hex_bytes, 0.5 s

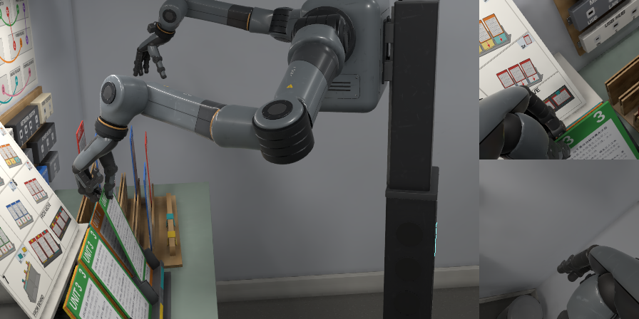R -295 332 2141, 0 100 0, -75 0 66, 96, tips 17 -13 122, 29 106 123, 6 107 125, -18 107 121. L -294 451 1321, 22 97 8, 97 -23 4, 0, tips 17 -41 123, 24 -55 124, 6 -54 124, -14 -42 56. Base. Camera 689, -1 28 96, 100 4 0

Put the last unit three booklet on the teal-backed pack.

8008008008008008000008008008008008008008008008008008008007FA866946824807809FFF800800800800800800800800800800800800800800800
